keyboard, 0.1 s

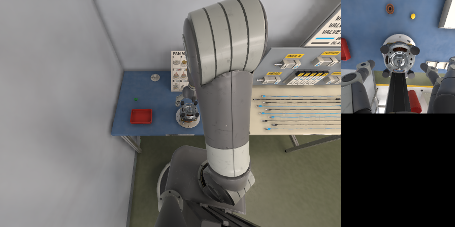R 120 706 442, 0 100 0, 100 0 0, 123, tips 0 -74 176, 30 125 157, 0 71 178, -30 123 158. Base. Camera 873, 0 88 47, 100 0 0

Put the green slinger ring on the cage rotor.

> a17 r3 w12 x19 thumb 0 1 0 middle 0 -4 0
